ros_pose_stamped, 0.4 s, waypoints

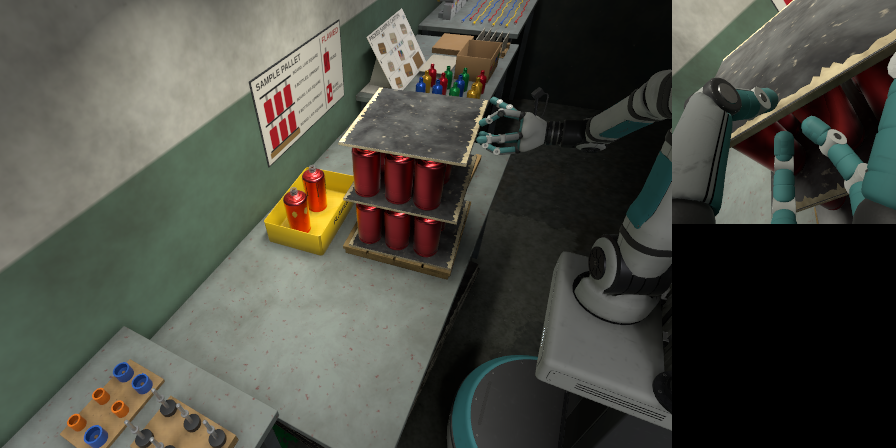R 422 -297 440, 99 7 -12, -12 -1 -99, 29, tips 0 -22 147, 106 -34 135, 14 19 146, -13 18 146, -104 -33 137. Base. Camera 291 724 1040, 38 -62 -69, -89 -46 -8
pose: {position: {x: 0.4225, y: -0.2975, z: 0.4396}, orientation: {x: -0.547, y: 0.510, z: -0.453, w: 0.486}}
gripper: {position: 0.0293}
thumb: {thumb_x: 0.0000, thumb_y: -0.0215, thumb_z: 0.1466}
index: {index_x: 0.1060, index_y: -0.0341, index_z: 0.1348}
middle: {middle_x: 0.0140, middle_y: 0.0194, middle_z: 0.1465}
ring: {ring_x: -0.0131, ring_y: 0.0183, ring_z: 0.1461}
little: {little_x: -0.1037, little_y: -0.0335, little_z: 0.1365}
base: {forward: 0.0000, left: 0.0000, turn_left: 0.000}

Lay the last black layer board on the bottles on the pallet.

pose: {position: {x: 0.3997, y: -0.2996, z: 0.4411}, orientation: {x: -0.549, y: 0.510, z: -0.452, w: 0.483}}
gripper: {position: 0.0283}
thumb: {thumb_x: 0.0000, thumb_y: -0.0221, thumb_z: 0.1461}
index: {index_x: 0.1124, index_y: -0.0366, index_z: 0.1298}
middle: {middle_x: 0.0138, middle_y: 0.0182, middle_z: 0.1467}
ring: {ring_x: -0.0128, ring_y: 0.0184, ring_z: 0.1468}
little: {little_x: -0.1121, little_y: -0.0360, little_z: 0.1298}
base: {forward: 0.0001, left: 0.0002, turn_left: 0.000}
